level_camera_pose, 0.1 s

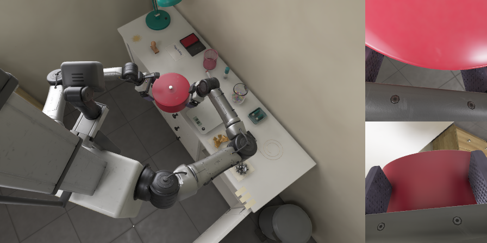R 16 1117 583, -49 86 12, -21 1 -98, 94. L -191 1118 625, 50 86 -10, -19 -1 -98, 94. Base. Camera 2028, -2 93 37, 100 3 0
R504779396451586512479501402094 L452779406550586490481499402094 B500500500

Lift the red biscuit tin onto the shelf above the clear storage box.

R498778384449585513478502402094 L452778394552585488479499402094
